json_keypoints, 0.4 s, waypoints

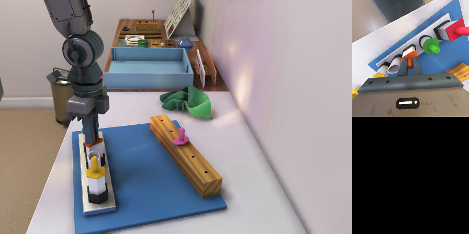R 418 -88 114, -1 1 -100, 47 88 1, 13. Base. Camera 427 -801 552, 24 84 -48, 97 -26 3
{"arm": {"points": [418.9, -89.8, 234.2, 410.0, -102.9, 114.1, 425.8, -73.5, 114.3]}, "base": [0.0, 0.0, 0.000]}

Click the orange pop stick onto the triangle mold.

{"arm": {"points": [419.1, -89.3, 233.6, 405.5, -111.7, 113.6, 430.2, -65.5, 113.6]}}
